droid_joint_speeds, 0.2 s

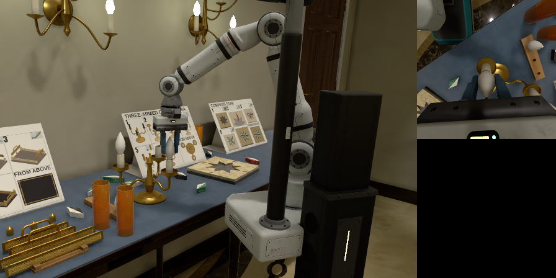R joints -59 11 116 -1 53 56, 284 373 992, 1 1 -100, -7 100 0, 34. Torso joints 449. Base. Camera -933 681 1333, 91 -34 -23, -34 -94 4

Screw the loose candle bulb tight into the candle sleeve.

[0.00, 0.01, -0.01, 0.00, 0.01, 1.95, 0.71, 0.000, 0.000, 0.000, 0.00]
